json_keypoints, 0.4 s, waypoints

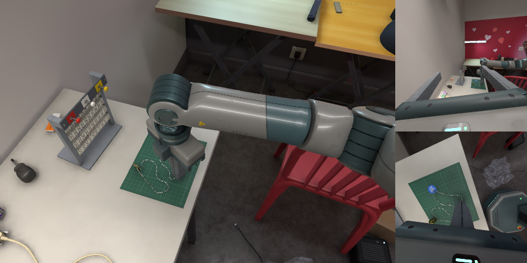R 550 -474 14, 0 0 -100, -94 34 0, 1. L 593 47 392, 37 -93 -7, -92 -37 12, 128. Camera 357 -200 640, 27 -52 -81, -89 -46 0
{"right": {"points": [550.2, -474.4, 134.0, 560.2, -478.0, 14.0, 540.5, -470.9, 14.0]}, "left": {"points": [548.7, 158.7, 401.1, 524.6, 19.7, 401.3, 660.8, 75.0, 383.6]}}

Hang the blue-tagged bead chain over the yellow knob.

{"right": {"points": [553.1, -476.6, 144.6, 562.3, -480.1, 24.5, 543.4, -473.3, 24.6]}, "left": {"points": [548.9, 158.7, 401.1, 524.9, 19.8, 401.4, 661.0, 75.0, 383.6]}}
